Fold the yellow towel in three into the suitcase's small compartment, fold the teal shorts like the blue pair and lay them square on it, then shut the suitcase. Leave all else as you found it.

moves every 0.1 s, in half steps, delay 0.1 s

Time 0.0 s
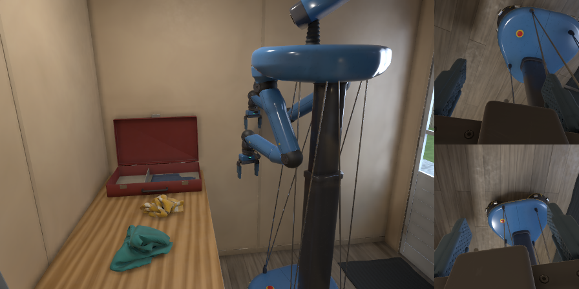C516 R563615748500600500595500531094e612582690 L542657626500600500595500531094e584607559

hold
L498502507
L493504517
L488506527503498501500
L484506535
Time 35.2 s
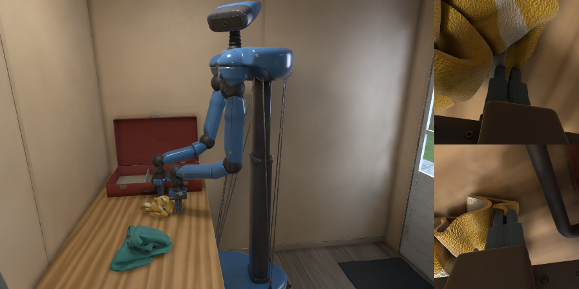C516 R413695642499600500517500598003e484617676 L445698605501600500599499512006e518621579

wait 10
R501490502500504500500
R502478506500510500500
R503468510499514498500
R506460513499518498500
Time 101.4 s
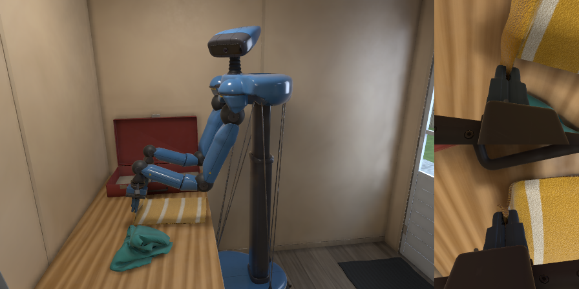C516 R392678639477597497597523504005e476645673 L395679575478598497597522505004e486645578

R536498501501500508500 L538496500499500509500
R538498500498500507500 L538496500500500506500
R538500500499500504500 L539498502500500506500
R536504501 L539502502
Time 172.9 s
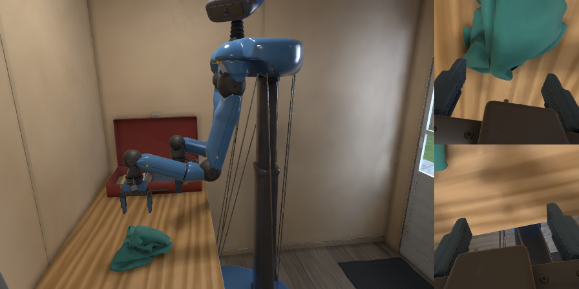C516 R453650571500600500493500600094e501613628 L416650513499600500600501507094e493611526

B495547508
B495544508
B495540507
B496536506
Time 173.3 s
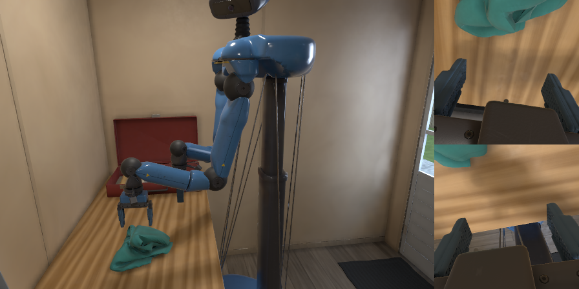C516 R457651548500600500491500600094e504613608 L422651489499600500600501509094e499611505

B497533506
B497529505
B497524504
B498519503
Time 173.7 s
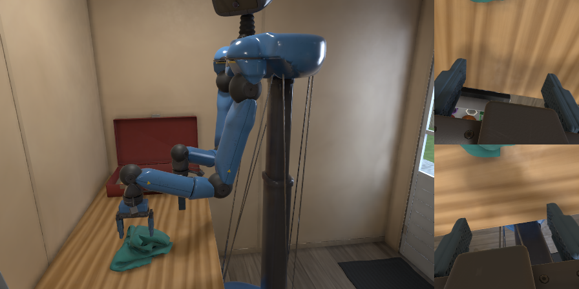C516 R460650533500600500489500599094e506613594 L426651473499600500599501511094e502611492

B499514503
B499509502
hold
hold
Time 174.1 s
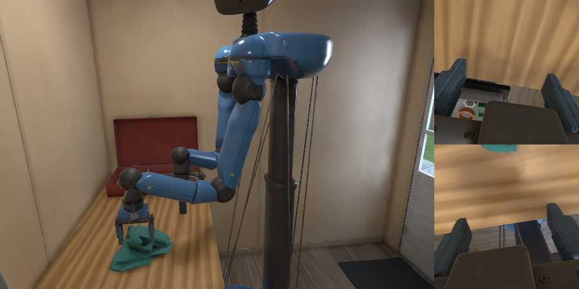C516 R462651526500600500488500599094e507613590 L428651467499600500599501512094e504611487

hold
hold
hold
hold
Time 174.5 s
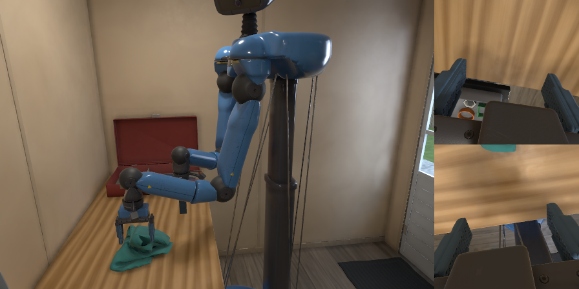C516 R462650528500600499488501599094e507613590 L428650468499600500599501512094e504611488

R495516497500502500470 L499514509500498500470
R489534497500506500500 L497530524500494500500
R482550497500508500500 L495546537500490500500
R478562497500508500500 L492554545500488500500
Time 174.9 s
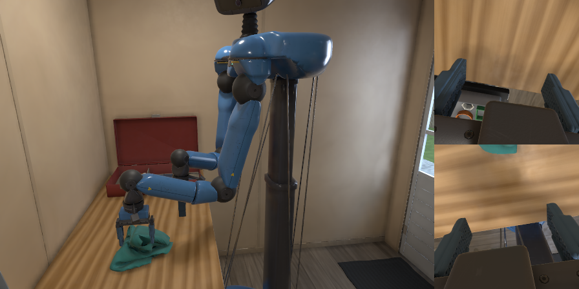C516 R460656526500600500491500600093e506613590 L428655471499600500599501515088e505611489

R476566497500510500500 L491558549500488500500
R475566495500510500500 L492560547500488500500
R477566493500510500500 L493560544502488499500
R477564493500510500500 L493556544502488499500
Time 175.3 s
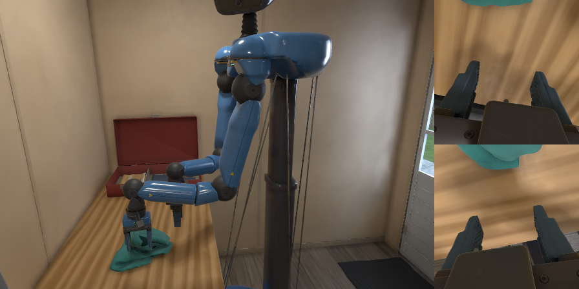C516 R454671526501600500499500600064e504613587 L426669482500600500597500524064e505612491

R482554495501508502500 L494546538500490500500
R487538498499506503500 L495534529500494500500
R494518500498502501500 L499516515
R498504501
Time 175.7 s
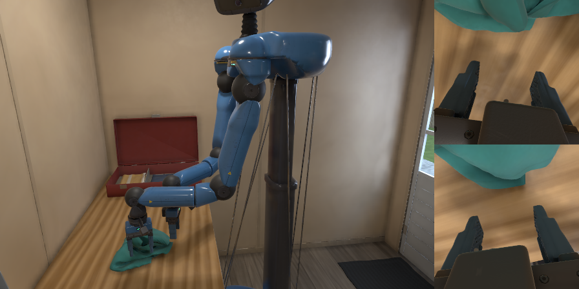C516 R451682525500600500504500600064e502612585 L424678489501600500595499530064e504611493

hold
hold
L500500500
hold
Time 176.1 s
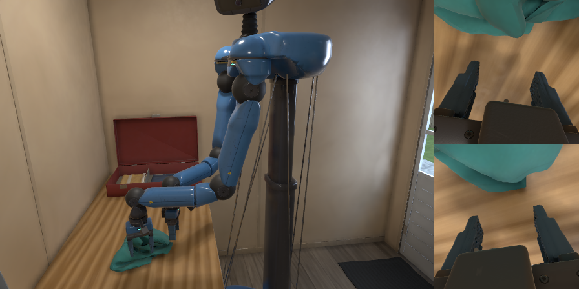C516 R451682525500600500504500600064e502612585 L425678489500600500595500530064e504611493

R501506502500502500488 L496508506500498500497
R501518502 L489526512500494500497
R501528502500504500500 L485538518500490500500
R499530503500504500500 L483542520501488502500
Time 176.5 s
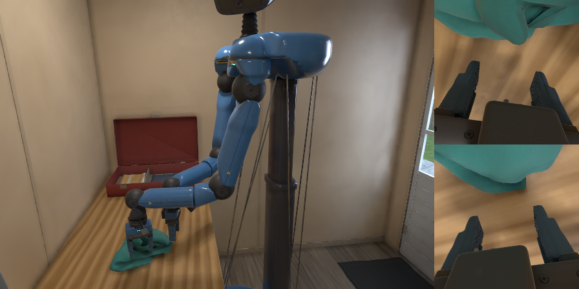C516 R451684525500600500505500600064e501612585 L423682491501600500594499533061e501610493

R499530503500504500500 L485542520501488502500
R499530503500506500500 L489538516500488500500
R501528502 L493532511500490500500
R500526500500502500500 L496530508
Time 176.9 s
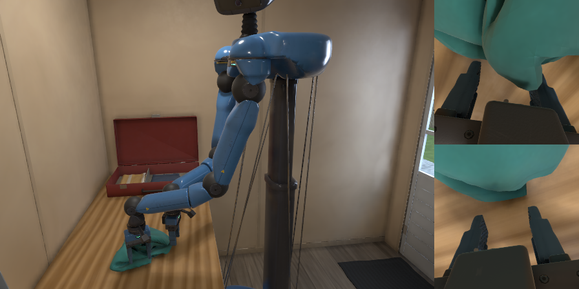C516 R450692526500600500509500600052e500612584 L420691495500600500591500542061e496609494

R497524499 L497526505
R496518499 L499520504
R494512500 L499514504
R487506500 L497508505
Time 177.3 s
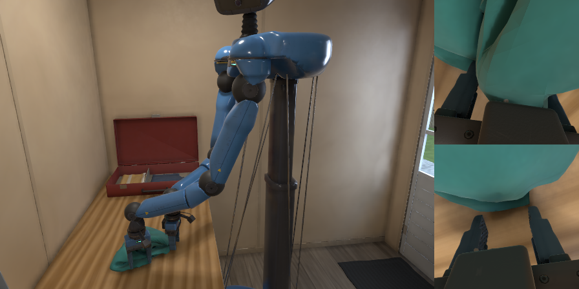C516 R450696525500600500510500600052e499611582 L419697496500600500590500543061e493608494

R485502501 L499506504
R484500501 L499504504
R488502502
R494500500
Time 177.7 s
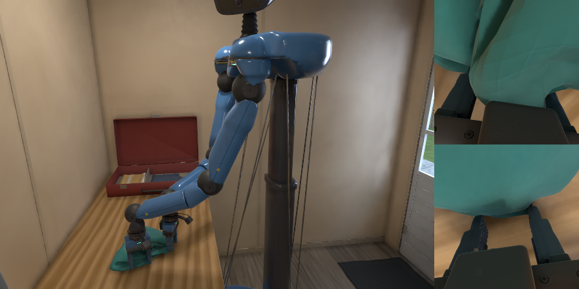C516 R446697526500600500510500600052e496610581 L419698497500600500590500543061e493608495

L500500500
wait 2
R500500500
R500502500 L500502500
L500504500
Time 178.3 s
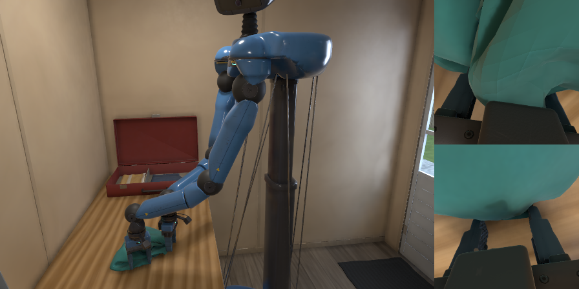C516 R446697526500600500510500600052e496610581 L419698497500600500590500543061e492608495

hold
R500502500 L500504500
hold
L501502502500500500500
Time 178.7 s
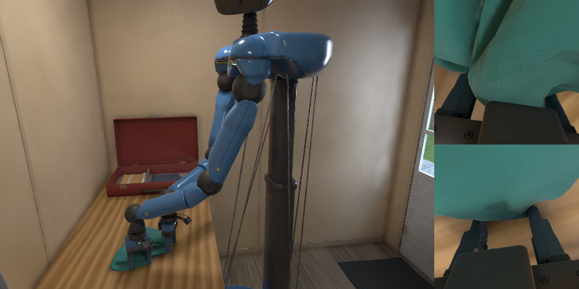C516 R446698526500600500510500600052e496610580 L419698497500600500590500543061e492607495

hold
R500502500 L500504500
hold
R500502500
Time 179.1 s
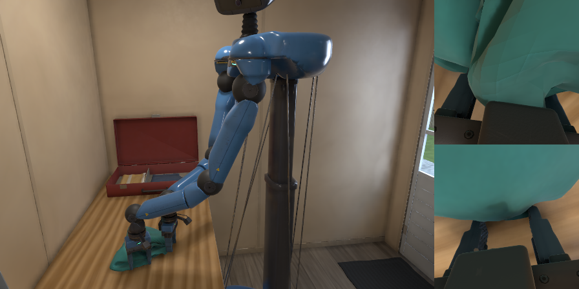C516 R446698526500600500510500600052e496610580 L419698497499600500590500543061e492608495

hold
L500506500
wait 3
R498502501
hold
R497504499
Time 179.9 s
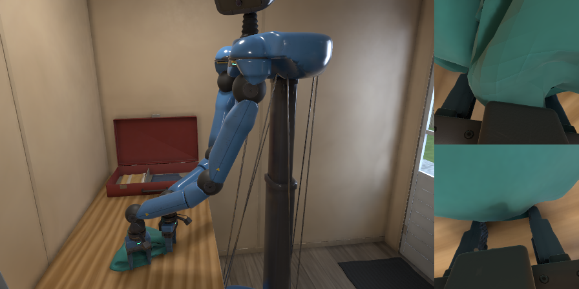C516 R446698526500600500510500600052e496610580 L419698497499600500590501543061e492607495

hold
R500502500
R501504502
R500504500
R500506500
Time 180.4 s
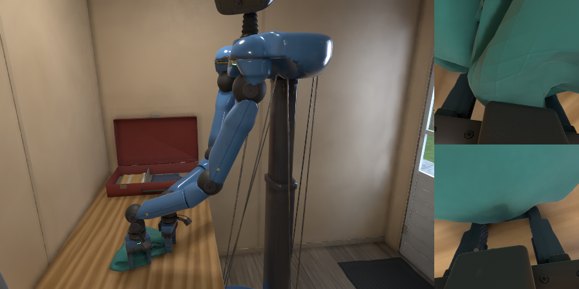C516 R446699525500600500510500600052e496610580 L419698497499600500590501543061e492607495

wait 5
R501506502500500500490 L500504500499500498490
R501506502500500500490 L500504500499500498490
R500506500500500500490 L500506500500500500490
R500504500
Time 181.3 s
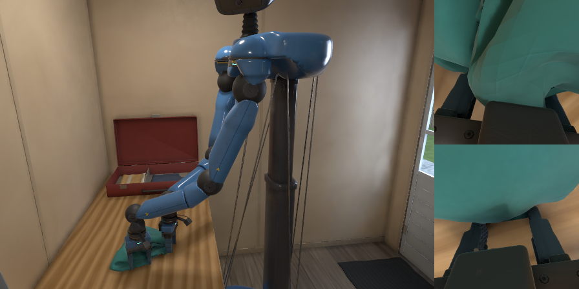C516 R446699525499600500510500600049e496610580 L419698497499600500590501543060e492608495

R501504502501500497490 L503506501501500497490
R501506502501500497490 L503506501501500497490
R501506502500500500490 L502506499499500498490
R501504502500500500490 L504506499499502498490
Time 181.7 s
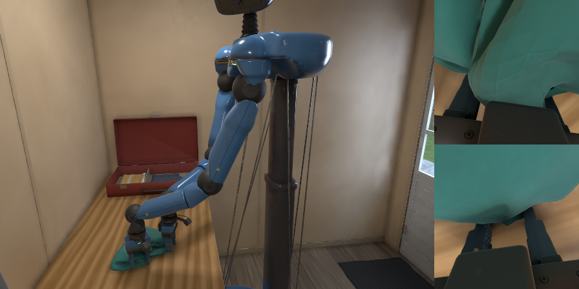C516 R446699525500600500510500600041e496610580 L419698497499600500590501543047e492607495

R500504500499500498490 L504506501499502498490
R500506500499500498490 L503506501499500498490
R500504500500500500490 L503506501501500497490
R500504500500500500490 L504508501
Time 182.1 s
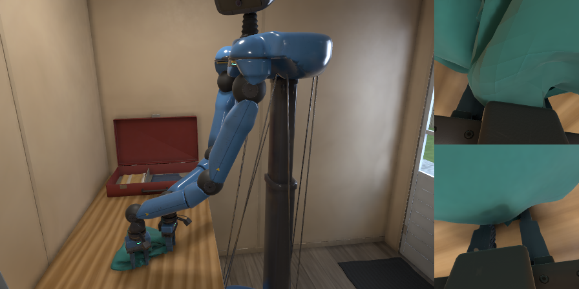C516 R446699525500600500510500600032e496610580 L419698497499600500590501543036e492607495

R500506500500500500490 L504508499499500498490
R500504500500500500490 L504506499499500498490
R501504502500500500490 L504506501499500498490
R500506500499500498490 L504508501499500498490
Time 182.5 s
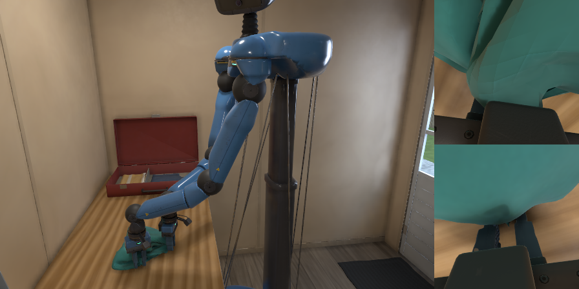C516 R446699525499600500510500600015e496610580 L419698497499600500590501543023e492608495

R501506502499500498493 L504508501499500498490
R501504502500500500493
R501504502500500500493 L504508499501500497490
R501506502 L502508499501500497493
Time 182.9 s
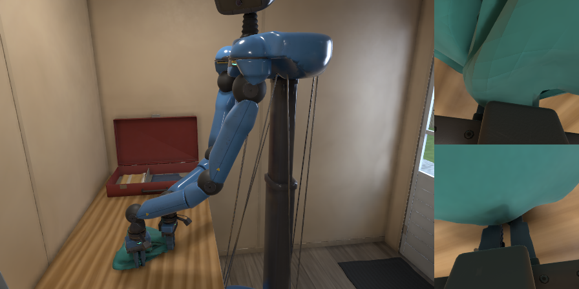C516 R446699525499600500509500600013e496610580 L419698497498600500590501543014e492608495

R501506502 L504506501499500498493
L504506501499500498493
L502508499499502498495
R501504502 L502508499499502498495
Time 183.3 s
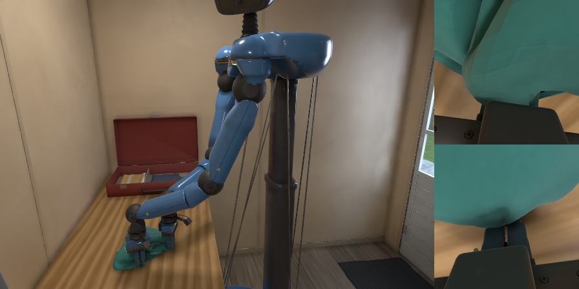C516 R446699525499600500509500600008e496610580 L419698497498600500590501543009e492608495

hold
hold
R501506502
L506510500
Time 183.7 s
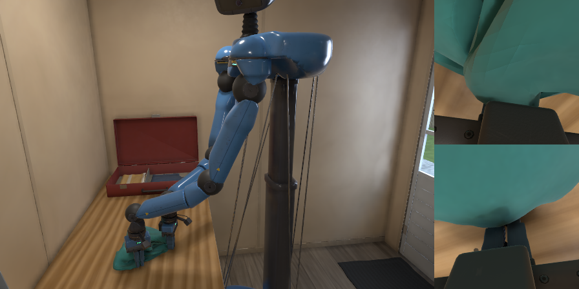C516 R446699525499600500509500600008e496610580 L418698497498600500591502542007e492608495

hold
L506510500
hold
hold
R501504502
hold
L506508500
R501506502
L506510500
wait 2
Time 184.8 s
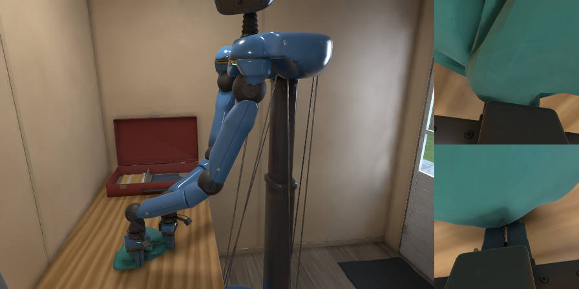C516 R446699525500600500509500600008e496610580 L418698497498600500591502542006e493608495

R501504502
hold
R500506500
hold
hold
R501504502
hold
L506510500
hold
R501506502
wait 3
R501504502
hold
hold
R501498502 L508502498
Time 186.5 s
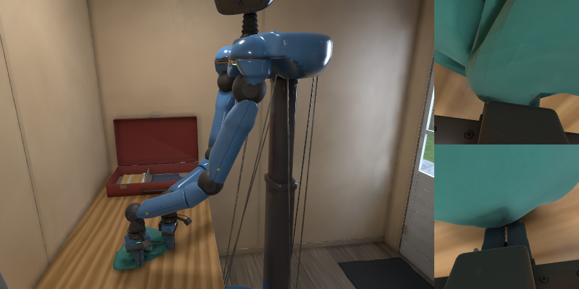C516 R446699525499600500509500600008e496610580 L418698497498600500591502542006e493608495

R503490501 L508492498501500496500
R503478501 L507480496501498496490
R503468503 L504466494
R506464504 L508460493
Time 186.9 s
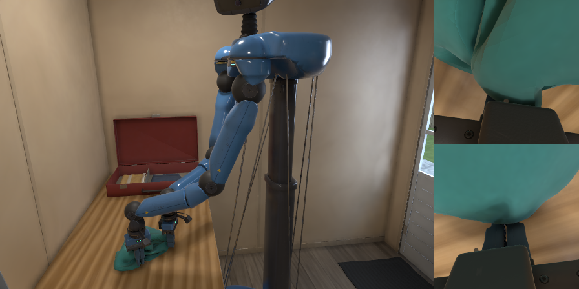C516 R446694526500600500509500600007e498611582 L420693496500600500590500543005e495609494

R506464506501500497500 L511460490501498497500
R506464506 L511462490501492497500
R506464506 L513464489500488500500
R505464509 L517466488498486501500
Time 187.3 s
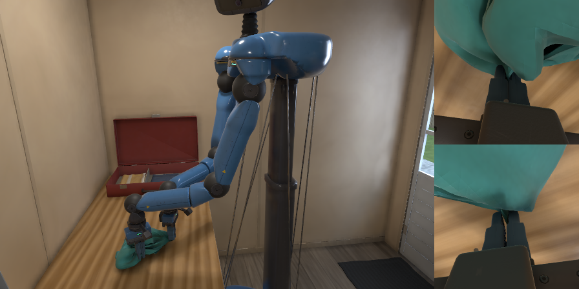C516 R448686527501600500509500600007e500612585 L422685494501600501588499548005e500610494

R506464511 L521466487499486498500
R506464513 L525468486499486498500
R505466515 L526470483500486500500
R505468515 L526472483500486500500
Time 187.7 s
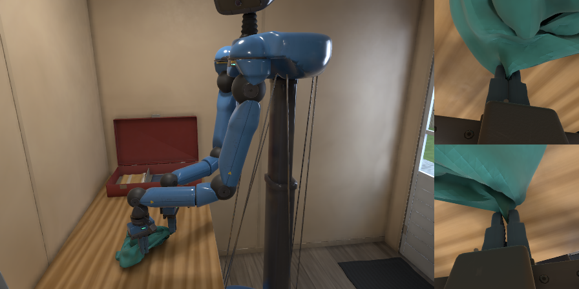C516 R449678530501600500509500600008e503613588 L428677491502600501582498557005e506612493

R505472515 L526474483498488501500
R505478515 L520480485498490501500
R504484511500500500495 L513488489500494500500
L506494494
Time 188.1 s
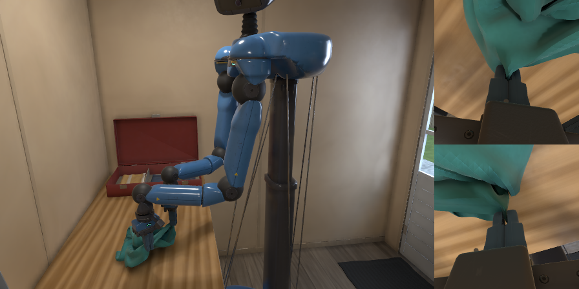C516 R449672532500600499509501600005e505613590 L432673488502600501578498563005e511613493

L501500496498498501500
R502502506504500499500
hold
hold
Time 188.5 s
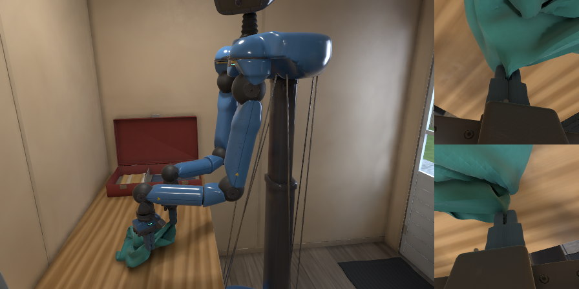C516 R449672532500600499509501600002e504613590 L433673488502600502578498563005e512613493

hold
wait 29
R502498506 L499494496
R501494504503500501500 L499490498497498503500
R501490504 L498486501
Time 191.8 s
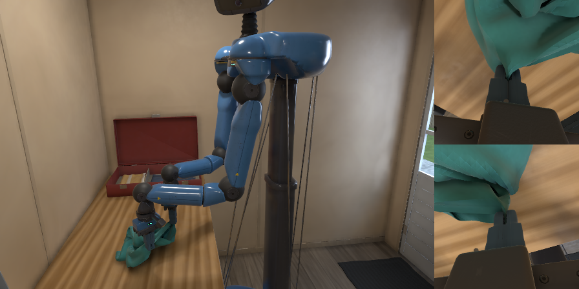C516 R449671532500600499508501600002e505613590 L433672488501600501577498563005e512613493

R499486504503498501500 L499482503497498503500
R497480503 L499476503497496505500
R495476504501498502500 L499472504497496505500
R492470502501496504500 L498466507497496505500
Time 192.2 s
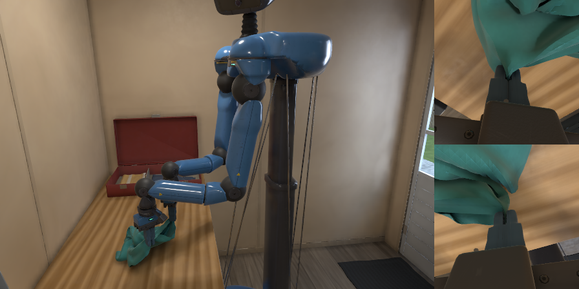C516 R448667532498600500507500600002e505613590 L433667489498600500576501565005e514613493

R490464503502496506500 L497460509497496505500
R486456502501496508500 L496454512497496509500
R482450504500494513500 L494450513498494513500
R477444507501492516500 L490444514499492517500
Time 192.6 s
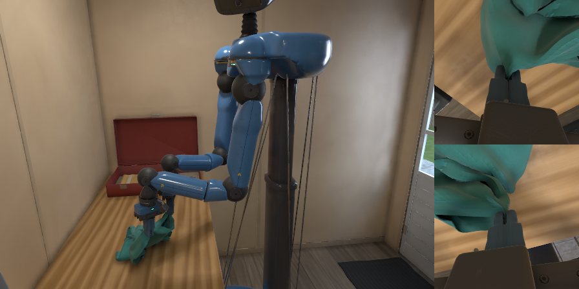C516 R445657533492600500503500600002e504613590 L432657492491600498573508568005e516614494

R475440513501490521500 L486438515501492521500
R471436516501490523500 L484436516501492521500
R470434516501492521500 L482434514501492521500
R466432518501492521500 L479434513499492521500
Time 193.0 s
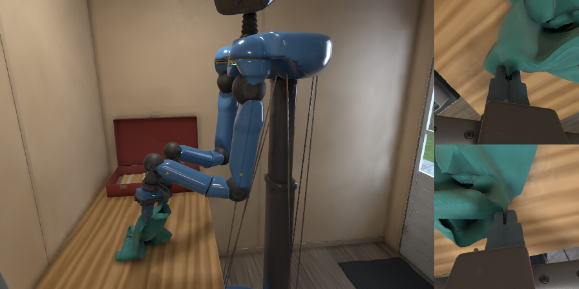C516 R439643536476597499496500600002e505613591 L429642495476597497566519572005e518614494

R464430520501490521500 L479434513499492521500
R464432518501490521500 L479432513501490523500
R464434518501492523500 L480432515501490523500
R467434515501494521500 L479434513501494521500
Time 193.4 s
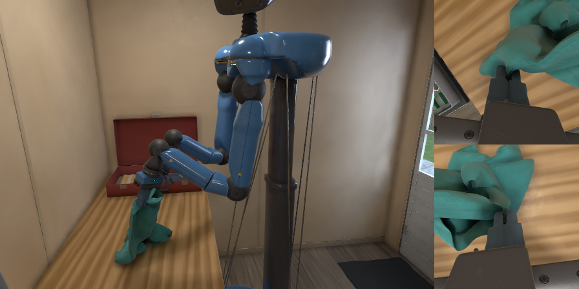C516 R431628540460592497489499599002e504613591 L424627498460591495557530577004e517614495

R468436513500494519500 L479438513502496518500
R466438513501494516500 L477438512501494516500
R465440514503496516500 L477438512501494516500
R466440511503496516500 L475438513501496516500
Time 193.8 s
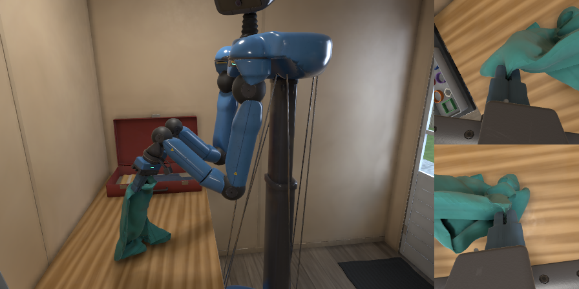C516 R423614543449586496485496599002e501612588 L419613501448585494550536579004e511613496

R468444511501496516500 L476444510501496515500
R481466506 L485466507501498510500
R494488502
L500498500
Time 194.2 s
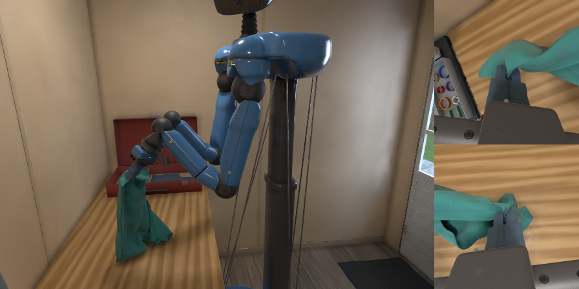C516 R419606545443582495484495599002e498611586 L415606503442581493546539580004e507612497

hold
hold
hold
hold
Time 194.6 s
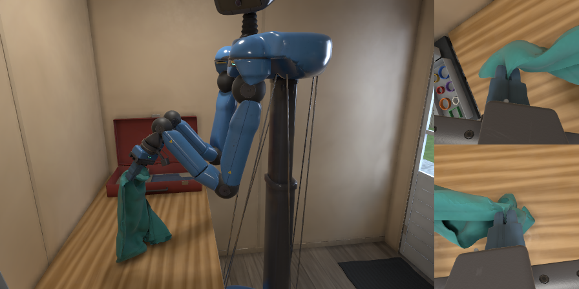C516 R419606545443582495484494599002e498611586 L415606502442581493546539580004e507612497

hold
R502500499
hold
hold
hold
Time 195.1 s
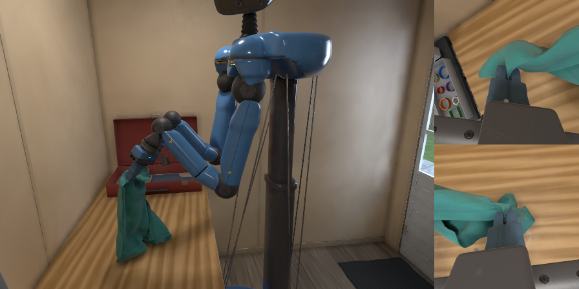C516 R419606545443582495484494599002e498612586 L415606502442581493546539580004e507612497

hold
hold
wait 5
R484472503501498508500 L489474506500498506500
R469446508502496514500 L476448510501496515500
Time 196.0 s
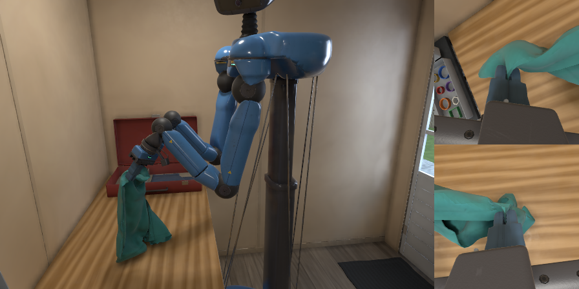C516 R418604545441581495483494598002e497611586 L414604503441580493544540580004e506612497

R464440512503496516500 L470438512501496516500
R461440511501496516500 L470438510501496516500
R463440510501496516500 L471440509501496516500
R465440509501496516500 L471440509502496518500
